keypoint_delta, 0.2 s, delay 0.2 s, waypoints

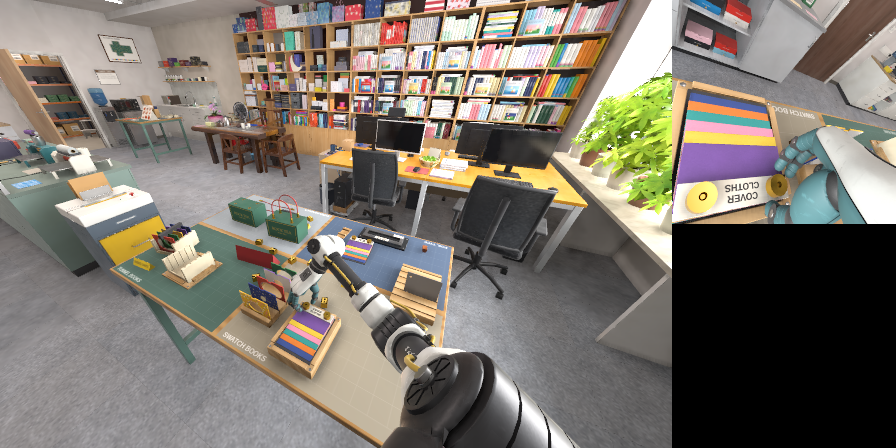R -101 636 493, 0 100 0, -89 0 -46, 33, tips 15 23 124, 24 71 125, 6 71 125, -10 40 66, -22 39 59. Base. Head -46 32. Camera 712, 0 54 84, 100 0 0

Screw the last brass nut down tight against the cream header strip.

R499500501491500494511500505t500506500i500493500m500494500r500500500l500501499 B500500500 E501500
